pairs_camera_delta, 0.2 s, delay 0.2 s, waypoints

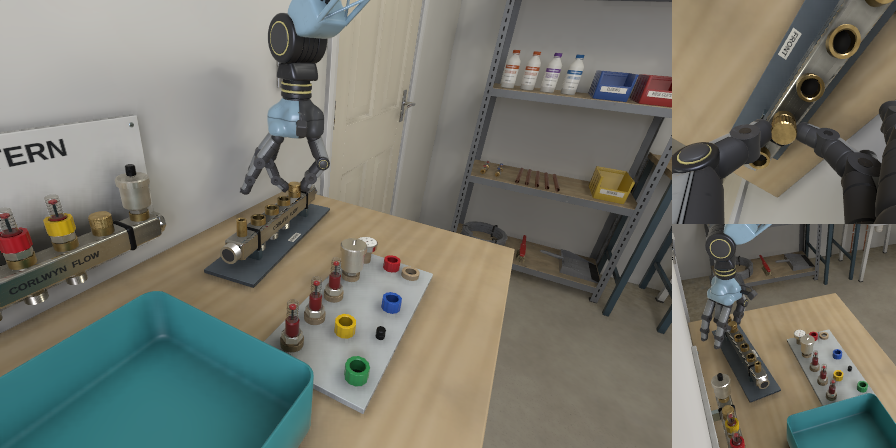R -90 -91 780, -7 89 45, -98 1 -17, 21, tips 0 -23 175, 30 102 173, 0 21 177, -30 96 176. Camera 378, 7 -89 -45

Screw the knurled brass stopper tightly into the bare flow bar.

position x=-1 y=+0 z=-3 rotation rx=-2.9 ry=+40.5 rz=+20.4 grip=-14 thumb thumb_x=+0 thumb_y=+19 thumb_z=-8 index index_x=+0 index_y=-2 index_z=+1 middle middle_x=+0 middle_y=-31 middle_z=-14 ring ring_x=+0 ring_y=-1 ring_z=+0
